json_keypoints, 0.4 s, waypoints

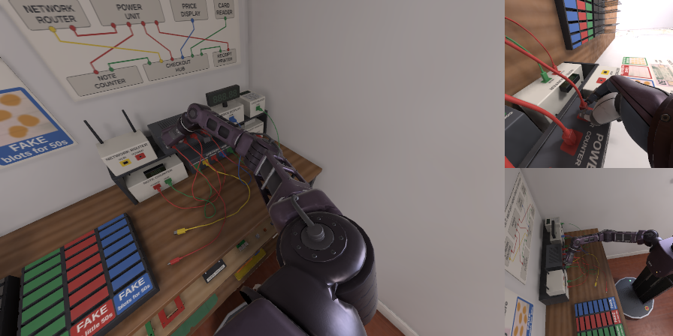R 678 -295 218, 68 -14 -72, 15 99 -5, 0, tips 14 31 104, 15 50 106, 5 38 53, -8 36 47, -18 35 43. Base. Head -52 45. Camera 100 -66 623, 44 -56 -71, -79 -61 0
{"arm": {"points": [596.4, -277.2, 303.6, 676.7, -304.5, 218.1, 679.8, -284.6, 217.1], "thumb": [13.6, 31.2, 104.3], "index": [15.2, 50.3, 106.3], "middle": [5.4, 37.7, 52.9], "ring": [-8.1, 36.0, 46.6], "little": [-18.4, 35.2, 42.9]}, "base": [0.0, 0.0, 0.000], "head": [-0.908, 0.784]}

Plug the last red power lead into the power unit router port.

{"arm": {"points": [591.8, -276.1, 304.4, 670.9, -311.3, 219.5, 676.4, -276.6, 217.5], "thumb": [13.2, 19.4, 104.3], "index": [12.2, 61.7, 105.4], "middle": [5.4, 37.7, 55.9], "ring": [-8.2, 35.6, 46.6], "little": [-18.4, 35.2, 44.9]}, "base": [-0.2, 0.0, -0.001], "head": [-0.906, 0.784]}
